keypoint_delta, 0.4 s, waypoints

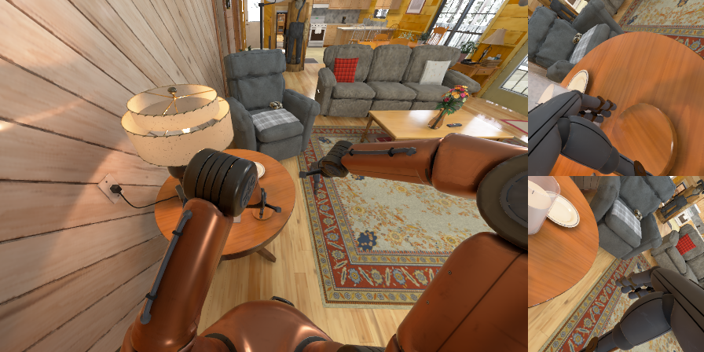R 179 455 449, 0 100 0, 2 0 100, 81, tips 13 -10 103, 18 89 104, 3 90 105, -11 90 102. L -7 641 477, 0 100 0, -13 0 -99, 81, tips 13 10 103, 18 -89 104, 3 -89 105, -11 -90 102. Camera 685, 0 69 73, 100 0 0

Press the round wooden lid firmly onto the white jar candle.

R500500500 L500511499498500502500498502
